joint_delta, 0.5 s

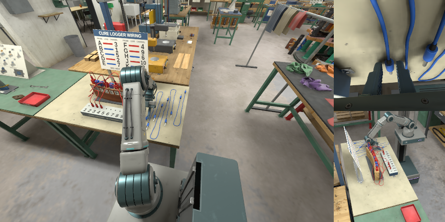R joints 71 54 -7 81 14 85 6, 210 -439 18, -1 65 -76, -100 -1 0, 22. Torso joints 529. Base. Head -77 47. Camera -59 72 680, 15 -66 -73, -97 -22 0

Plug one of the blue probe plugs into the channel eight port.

R500501500499500500500480 B500500500
